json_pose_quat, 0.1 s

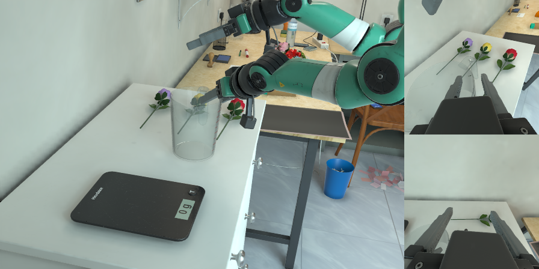R 473 -249 242, 88 -9 -47, -10 -99 0, 80. L 415 -179 125, 53 -64 -55, -80 -60 -7, 40. Camera 260 735 500, 17 -88 -45, -97 -22 5
{"right": {"position": [0.473, -0.249, 0.242], "rotation": [0.026, 0.855, -0.044, 0.516], "gripper": 0.080}, "left": {"position": [0.415, -0.179, 0.125], "rotation": [0.185, 0.781, -0.408, 0.434], "gripper": 0.040}}

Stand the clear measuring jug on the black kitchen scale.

{"left": {"gripper": 0.000}}
